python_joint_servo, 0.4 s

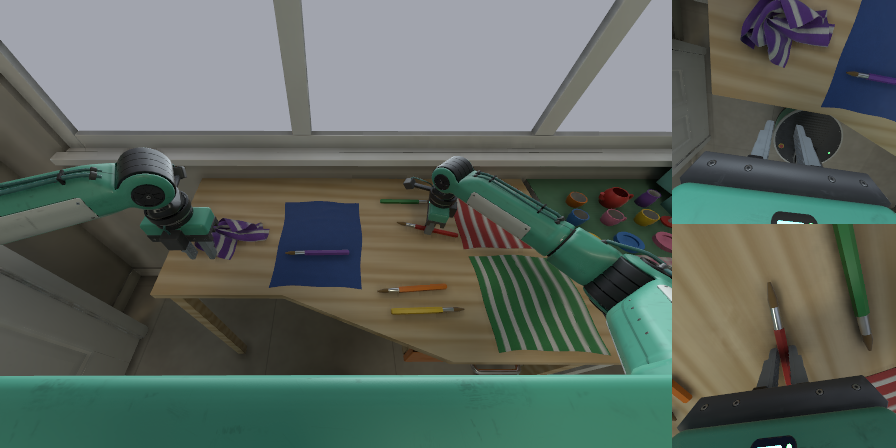R joints 49 41 -59 89 60 -90 -35, 614 -278 755, 0 0 -100, 96 -28 0, 15. L joints 78 66 -86 130 82 -88 64, 430 282 912, 0 0 -100, 0 -100 0, 30. Torso joints 613. Base. Head 0 52. Camera 130 0 1396, 61 0 -79, 0 -100 0
right.servo_j([0.852, 0.712, -1.031, 1.546, 1.046, -1.577, -0.603])
right.gripper.move(0.015)
left.servo_j([1.363, 1.149, -1.495, 2.270, 1.434, -1.535, 1.122])
left.gripper.move(0.030)
torso.move(0.613)
base.move(0.000, 0.000, 0.000)
head.move(-0.002, 0.907)

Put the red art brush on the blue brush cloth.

right.servo_j([0.871, 0.715, -1.021, 1.573, 1.059, -1.612, -0.586])
right.gripper.move(0.011)
